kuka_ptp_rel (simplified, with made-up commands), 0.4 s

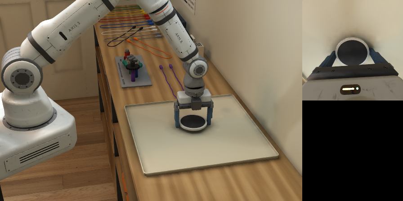R joints 24 48 101 0 31 98, 558 -223 19, 0 -1 -100, 85 -52 1, 104. Torso joints 580. Base. Camera -367 -1116 837, 55 67 -49, 77 -64 -1

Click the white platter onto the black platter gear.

PTP_REL {A1 -0.16, A2 -1.14, A3 0.49, A4 0.22, A5 0.63, A6 -0.02}
GRIP(90.0)
